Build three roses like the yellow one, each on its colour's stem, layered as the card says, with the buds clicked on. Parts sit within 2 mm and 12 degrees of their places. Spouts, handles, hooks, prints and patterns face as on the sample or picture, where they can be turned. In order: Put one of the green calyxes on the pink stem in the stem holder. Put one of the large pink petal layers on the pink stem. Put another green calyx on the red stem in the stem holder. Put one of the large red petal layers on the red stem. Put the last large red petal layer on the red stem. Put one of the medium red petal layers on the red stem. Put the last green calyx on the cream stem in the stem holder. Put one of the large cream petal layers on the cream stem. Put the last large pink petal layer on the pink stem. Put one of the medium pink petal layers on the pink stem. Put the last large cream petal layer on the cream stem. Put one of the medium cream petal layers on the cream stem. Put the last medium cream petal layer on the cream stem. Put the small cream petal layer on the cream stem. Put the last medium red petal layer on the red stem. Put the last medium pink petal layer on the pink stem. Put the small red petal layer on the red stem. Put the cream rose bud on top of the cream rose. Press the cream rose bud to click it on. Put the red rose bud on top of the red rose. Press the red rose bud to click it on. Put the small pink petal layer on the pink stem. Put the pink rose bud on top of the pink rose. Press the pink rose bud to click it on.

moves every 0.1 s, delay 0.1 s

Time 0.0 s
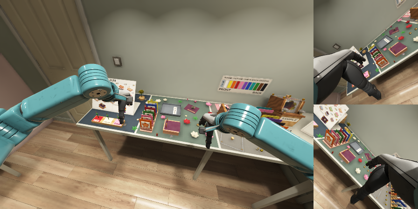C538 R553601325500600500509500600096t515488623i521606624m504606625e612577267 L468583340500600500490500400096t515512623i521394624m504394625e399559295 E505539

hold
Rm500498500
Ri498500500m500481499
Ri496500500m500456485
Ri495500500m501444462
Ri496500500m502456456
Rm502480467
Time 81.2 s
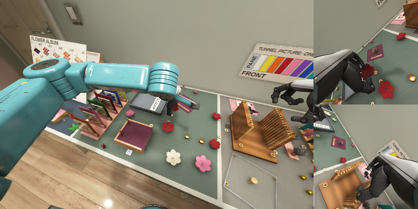C546 R600566307500600500497500600038t515511614i515583615m506544574e634545224 L515585328500600501469501405022t516479607i517427608m507456573e436542312 E511546

L447479508500487501500e460489491
L447480508500487501500e461489489
L448480508499486501500e461489487
L448480508499486501500
L447480508500487501500
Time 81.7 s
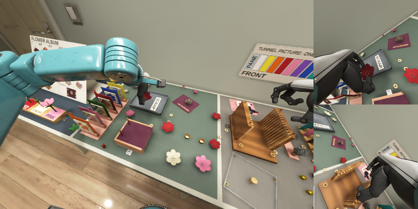C546 R600566307500600500497500600038t515511614i515583615m506544574e634545224 L487574332500600500493500400022t516479607i517427608m506456573e414537307 E511546

L447481508500487500500
L448481508500487500500
L447482508500487501500
L447484508500487501500e470495476
L445489509500486501500e471496474
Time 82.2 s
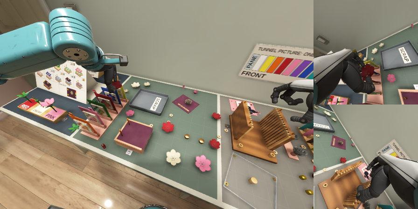C546 R600566307500600500497500600038t515511614i515583615m506544574e634545224 L456563337500600500520500402022t516479607i517427608m506456573e392533293 E511546

L445494509500486500500e473501473
L444498508500486500500e476504473
L444500508500486500500e478504473
L444502509500486501500e481502474
L445503509500486501500
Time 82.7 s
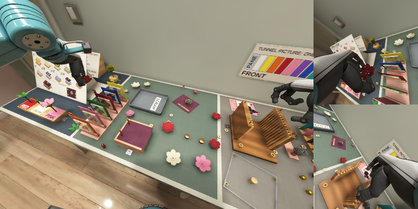C546 R600566307500600500497500600038t515511614i515583615m506544574e634545224 L429562341500600500542500409022t516479607i517427608m506456573e381534282 E511546

L444504508500486500500
L444506508500486500500
L445507509500486501500
L445507509500486501500
L445508508500486500500
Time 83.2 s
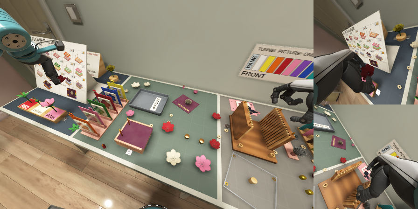C546 R600567307500600500497500600038t515511614i515583615m506544574e634545224 L399565346500600499564499423022t516479607i517427608m506456573e374536270 E511546

L445508508501486500500
L445509508501486501500
L445509509500487501500
L445509509500487501500
L445509509501486500500
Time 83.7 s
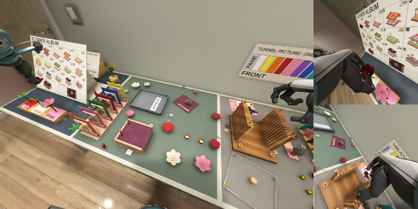C546 R600567307500600500497500600038t515511614i515583615m506544574e634545224 L370570350500600499581499441022t516479607i517427608m506456573e372538266 E511546

L445510508501486501500
L446510509500486501500
L450510508500487501500e509499518
L458510507501490501500e509498518
L468509506501492501500e509498516
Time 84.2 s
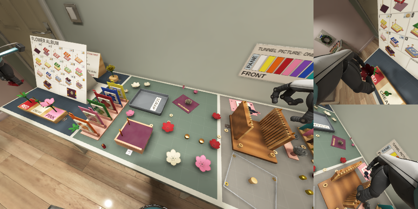C546 R600567307500600500497500600038t515511614i515583615m506544574e634545224 L341575354501600499593499463022t516479607i517427608m506456573e375538272 E511546

L479509505501495501500
L489506504500497501500
L495503501
hold
hold
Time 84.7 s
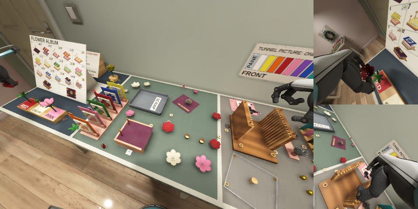C546 R600566307500600500497500600038t515511614i515583615m506544574e634545224 L333578356500600499595500470022t516479607i517427608m506456573e378537278 E511546

hold
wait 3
L501508500503500499500
L502516500506500498500
L501518500507500498500
L500514500506500499500
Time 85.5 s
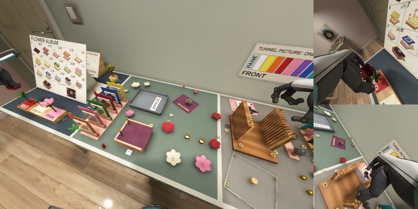C546 R600566307500600500497500600038t515511614i515583615m506544574e634545224 L333582356501600505595500470022t516479607i517427608m506456573e377539276 E511546

L500510499504500499500
L499506499
L499504500
L500505500
L500506500
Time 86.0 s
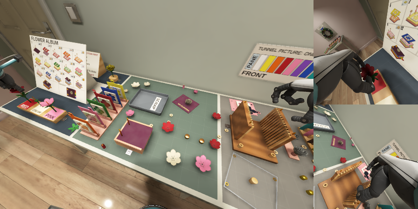C546 R600566307500600500497500600038t515511614i515583615m506544574e634545224 L333586356502599510595501470022t516479607i517427608m506456573e375540272 E511546

L500506500
L500506500
L500506500
L500506500
L500506500
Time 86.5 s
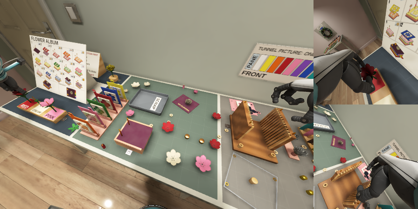C546 R600566307500600500497500600038t515511614i515583615m506544574e634545224 L333590356502599510595501470022t516479607i517427608m506456573e375541272 E511546

L500504500
hold
L500500500
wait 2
Li500499501
Lt499504504i499496504
Lt499508505i499491506m500500501
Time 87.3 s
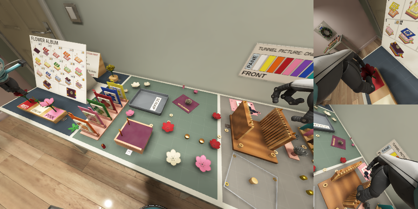C546 R600566307500600500497500600038t515511614i515583615m506544574e634545224 L333591356502600510595501470022t516479607i517427608m506456573e375541272 E511546

Lt499510506i499491506
Lt499507504
Lt499504503
L500499500
hold
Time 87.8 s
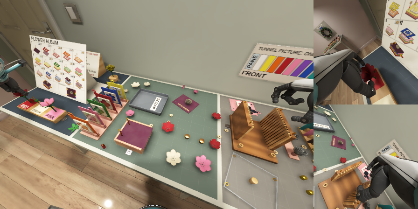C546 R600566307500600500497500600038t515511614i515583615m506544574e634545224 L333591356502600510595501470037t515489613i516417615m506456574e375541272 E511546

L500498500
L500497500
L500496500
L500495500
L500494500
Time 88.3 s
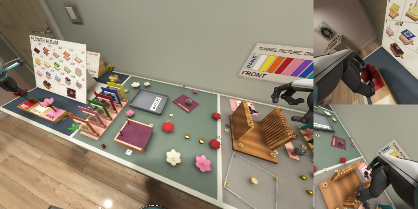C546 R600566307500600500497500600038t515511614i515583615m506544574e634545224 L333590356502599510595501470037t515490614i516417615m506456574e375541272 E511546

L500492500
L500491500
L500489500
L504487499500501500500
L512486497499504500500
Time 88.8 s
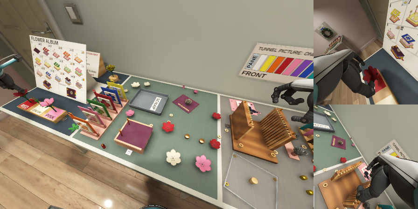C546 R600566307500600500497500600038t515511614i515583615m506544574e634545224 L333585356502599510595501470037t515490614i516417615m506456574e375540272 E511546

L526486495499508500500
L541486492499513500500
L550487490499516500500
L553488489499517500500
L555489489499518500500
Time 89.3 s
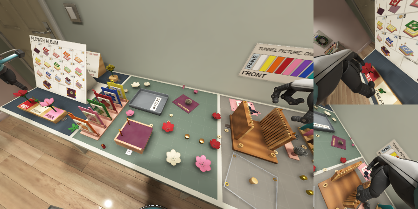C546 R600566307500600500497500600038t515511614i515583615m506544574e634545224 L349578353503600508588501453038t515490614i516417615m506456574e371539264 E511546

L555490489499518500500
L555491489499518499500
L555491489499518499500
L555491489499518500500
L555492490499518500500
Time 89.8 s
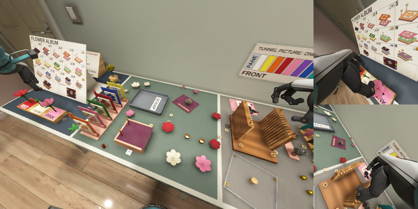C546 R600566307500600500497500600038t515511614i515583615m506544574e634545224 L378572347505600506569501428038t515490614i516417615m506456574e369538257 E511546

L556493490499517500500
L555493489499517500500
L555493489499518500500
L555493489499518500500
L555493490499518500500e507496521
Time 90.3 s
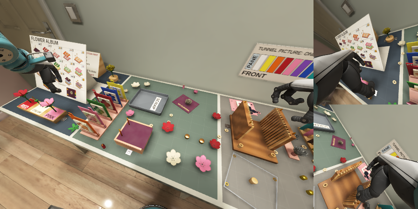C546 R600566307500600500497500600038t515511614i515583615m506544574e634545224 L410568340505600503539501408038t515490614i516417615m506456574e371538263 E511546

L555494490499518500500e509494522
L555496489499518500500
L555499488499517501500
L555501489500517501500
L555504489500518500500
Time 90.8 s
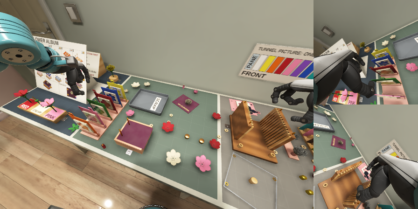C546 R600566307500600500497500600038t515511614i515583615m506544574e634545224 L437566335504600501511501401038t515490614i516417615m506456574e376536274 E511546

L554508490500518500500
L552513490500517500500e522501528
L551519490500516500500
L550523490500516500500
L550525490500516501500
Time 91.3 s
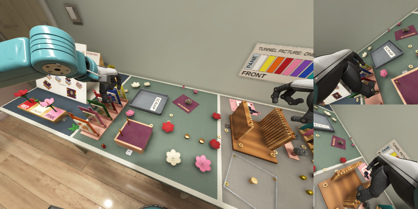C546 R600566307500600500497500600038t515511614i515583615m506544574e634545224 L465571329502600500480501402038t515490614i516417615m506456574e388537290 E511546

L549525490500516501500
L549526490500516500500e534511523
L548526490500515500500
L548526490500515500500
L548527490501515500500
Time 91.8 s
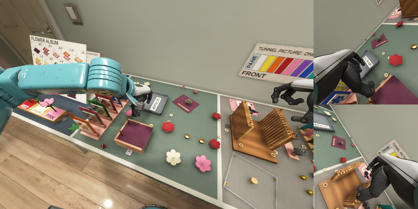C546 R600566307500600500497500600038t515511614i515583615m506544574e634545224 L491585324500600499452500412038t515490614i516417615m506456574e405543303 E511546

L544526491501514500500
L536523493500512500500e528512508
L525520495500509499500e519509504
L516517497500505499500
L508512498500503500500
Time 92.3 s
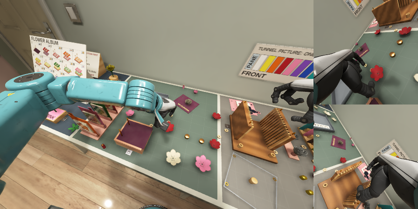C546 R600566307500600500497500600038t515511614i515583615m506544574e634545224 L512598319500600500433500425038t515490614i516417615m506456574e422550309 E511546

L503505499
hold
hold
hold
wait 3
L500508500t501497496i500502498
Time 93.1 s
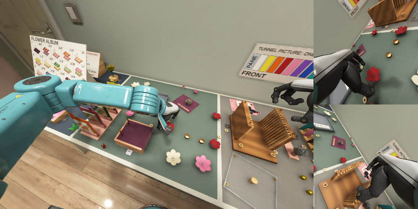C546 R600566307500600500497500600038t515511614i515583615m506544574e634545224 L514601319500600500431500427038t515490614i516417615m506456574e424552309 E511546

L500515500501500499500t501497500i500503500m500500498
L500517500t501499497i500501497m499500500
L500515500t500499500i500500499
L500513500t500499499i500501499m500500499
L500509500t500500499i499500500m500500501
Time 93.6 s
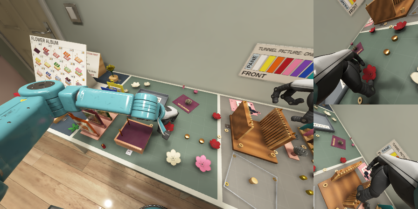C546 R600566307500600500497500600038t515511614i515583615m506544574e634545224 L514607319500600500431501427034t516487612i516419613m506456574e423556308 E511546

Lt500498500i500502500m501500499
L500501500t500499497i500500497m500500501
Lt500499500i500501500m500500499
Lt500499500i500501500m500500498
Lt500501501i500500499m500500501
Lt500499500i500501499m500500499
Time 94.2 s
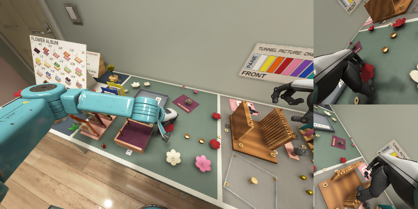C546 R600566307500600500497500600038t515511614i515583615m506544574e634545224 L514610319501600501431501427032t515486611i515421611m506456573e423558308 E511546

Li500501499m500500498
Lt500499499
Lm500500497
Lt501498496i501502497m500500503
L500501500499500501500t501498496
Li501502497
L500501500t500497499i500503499
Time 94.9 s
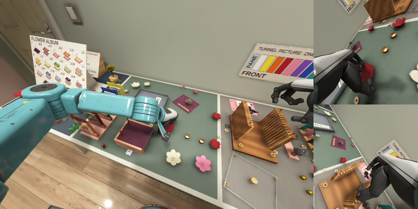C546 R600566307500600500497500600038t515511614i515583615m506544574e634545224 L514610319500600500431500427027t516483607i516424608m506456573e424558308 E511546

Lt500499499i500502499
Lt500498499i500502499m500500498
Lt500500499i500501500m500501500
Lt500499500i500502500m500500499
Lm500500498
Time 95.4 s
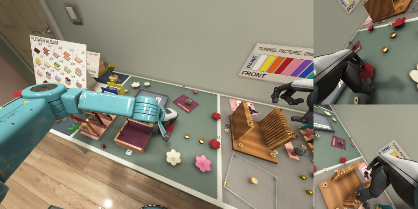C546 R600566307500600500497500600038t515511614i515583615m506544574e634545224 L514610319500600500431500427024t516481606i516426607m506457573e424558308 E511546

Lt500499500m500500497
Lt500498500i500502500m500500497
Lm500500497
hold
hold
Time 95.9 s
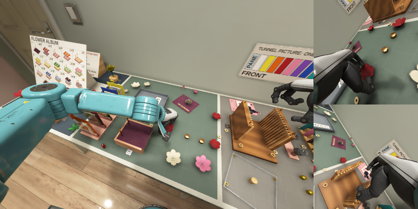C546 R600566307500600500497500600038t515511614i515583615m506544574e634545224 L514610319500600500431500427022t516480606i517428607m506456569e424558308 E511546

L499499500
L499496500
L500492500m500500501
L501488500m500500502
L497485501500499500500i500499500
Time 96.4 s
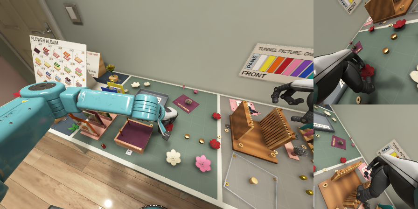C546 R600566307500600500497500600038t515511614i515583615m506544574e634545224 L514607319500600500431500427021t516479606i517429607m506456569e424557308 E511546

L491481503500498500500m500500502e492486501
L482474506500496500500m500500502e485481499
L473465509500493500500e477478496
L464462512500491500500e470477492
L458465514500490500500m500500501
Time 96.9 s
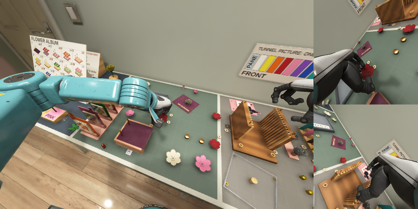C546 R600566307500600500497500600038t515511614i515583615m506544574e634545224 L505594322500600500437500422021t516479606i517428607m506456572e417549308 E511546

L454469515500489500500
L453471515500488501500
L452472514499487501500
L452473514499487500500
L452474514500488500500e468487475
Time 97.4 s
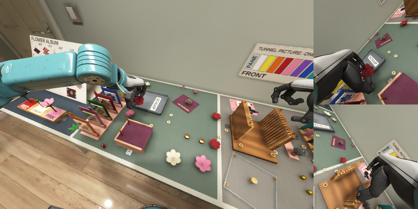C546 R600566307500600500497500600038t515511614i515583615m506544574e634545224 L480577329500600500456500410021t516479606i517428607m506456573e398540299 E511546

L451474514500488501500e472487475
L450474513500488501500e475491475
L450476513500487500500e478492475
L448482514500487500500
L446489513500487501500
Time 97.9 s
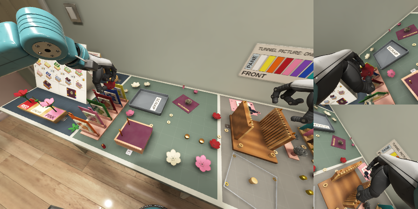C546 R600566307500600500497500600038t515511614i515583615m506544574e634545224 L454564337501600500477500403021t516479606i517428607m506456573e384535285 E511546

L445496513500486501500
L445499513500486500500
L444501512500486500500
L444502511500486501500
L444504511500486501500
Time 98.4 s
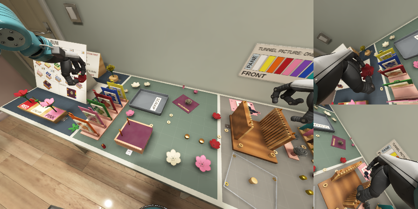C546 R600566307500600500497500600038t515511614i515583615m506544574e634545224 L424562343501600499502499400021t516479606i517428607m506456573e374536272 E511546

L444506511501486500500
L444507510501486500500
L444507509500486501500
L444507509500486501500
L444508509500487501500
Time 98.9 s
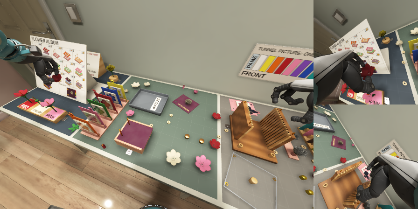C546 R600566307500600500497500600038t515511614i515583615m506544574e634545224 L394566349500600500528500404021t516479606i517428607m506456573e370537262 E511546

L444508508500487500500
L444509507501486500500
L444509507501486501500
L444510506500486501500
L445510506500487501500
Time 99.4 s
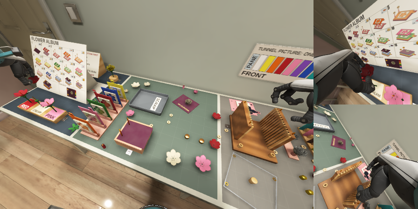C546 R600566307500600500497500600038t515511614i515583615m506544574e634545224 L364570353501600500551500414021t516479606i517428607m506456573e370538260 E511546

L445510506500487501500
L449510505501487501500
L457511504501489501500e505500514
L468510503500492501500e505498513
L478509503500495500500
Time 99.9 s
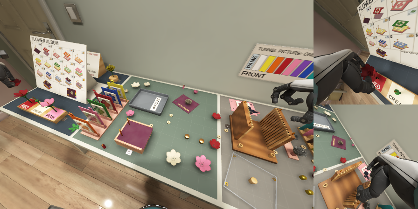C546 R600566307500600500497500600038t515511614i515583615m506544574e634545224 L338576355500600500568500427021t516479606i517428607m506456573e372539267 E511546

L488507502501497500500
L495503501
L499500500
hold
hold
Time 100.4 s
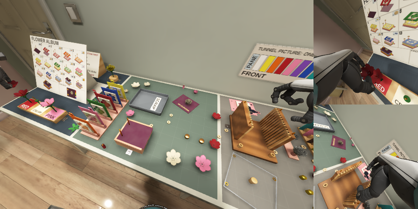C546 R600566307500600500497500600038t515511614i515583615m506544574e634545224 L333578356501600501571500430021t516479606i517428607m506456573e373538269 E511546

hold
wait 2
L501508500
L501515500501500500500
L501517500
L500515499501500499500
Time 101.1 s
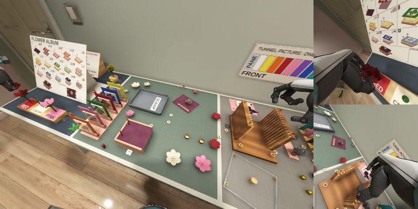C546 R600566307500600500497500600038t515511614i515583615m506544574e634545224 L334583356500600501571501430021t516479606i517428607m506456573e373539268 E511546

L499510499
L498506500
L499504501
L500505500
L500506500
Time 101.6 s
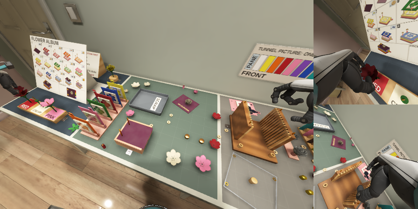C546 R600566307500600500497500600038t515511614i515583615m506544574e634545224 L333587356501600502571500430021t516479606i517428607m506456573e373540268 E511546

L500507500
L500508500
L500507500
L500504500
hold
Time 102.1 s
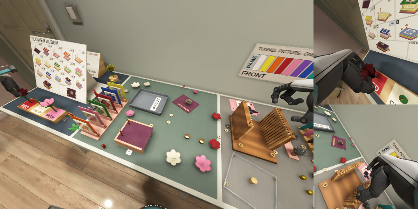C546 R600566307500600500497500600038t515511614i515583615m506544574e634545224 L333590356501600502571500430021t516479606i517428607m506456573e373541268 E511546

hold
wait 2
Lt500501501i500499501m500500501
Lt499504504i499495504
Lt499509507i499491507m500500501
Lt499509506i499490507m500500501
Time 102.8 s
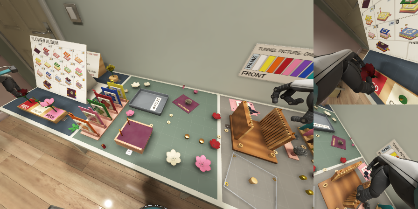C546 R600566307500600500497500600038t515511614i515583615m506544574e634545224 L333590356501600502571500430027t516482610i516423611m506456573e373541268 E511546

Lt499507504i499494504
Lt499504502
hold
L500499500t500501501
L500498500
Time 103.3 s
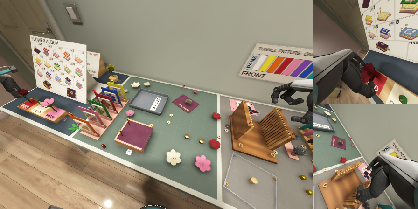C546 R600566307500600500497500600038t515511614i515583615m506544574e634545224 L333590356501600502571500430038t514490614i515417615m506456574e373541268 E511546

L500497500
L500496500
L500495500
L500493499
L500492499
